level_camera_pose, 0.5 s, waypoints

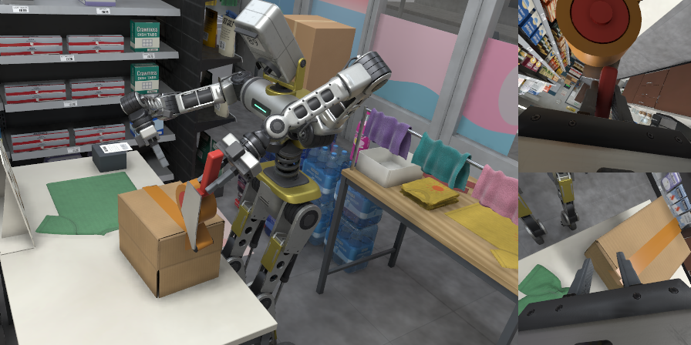R -220 696 1338, 54 79 -29, 19 -45 -87, 40. L -57 540 957, -70 58 -42, 66 30 -69, 22. Base. Camera 956, 5 46 89, 99 -12 0
R445674584554579471519455413040 L486635489430558458566530431022 B500500500

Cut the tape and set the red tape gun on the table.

R441675584565565461491456411043 L481635481439566457575532443000
